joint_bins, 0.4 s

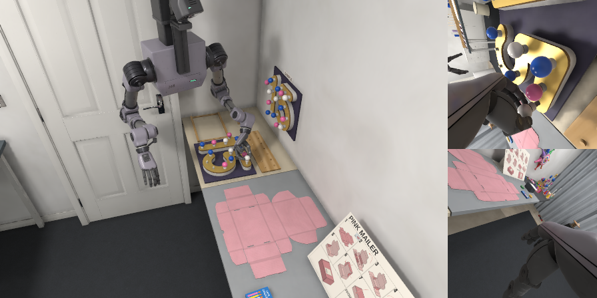R joints -33 8 138 0 -68 0, 294 -303 964, 1 -11 -99, 100 8 0, 96, tips 15 -12 123, 26 105 124, 5 106 125, -16 106 122, -40 102 103. L joints -31 14 124 44 -57 -131, 335 244 888, 80 4 -60, 23 90 36, 22, tips 15 -27 124, 22 -64 125, 5 -64 125, -12 -42 56, -28 -39 51. Torso joints 583. Base. Camera 1495 -536 2082, -68 37 -63, 49 87 -2

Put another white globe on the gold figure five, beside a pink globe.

128 129 128 128 128 129 255 128 128 128 128 128 128 128 128 128 128 128 128 128 128 128 129 126 124 128 130 124 20 128 128 128 128 128 128 128 128 128 128 128 128 128 128 128 128 128 128 128
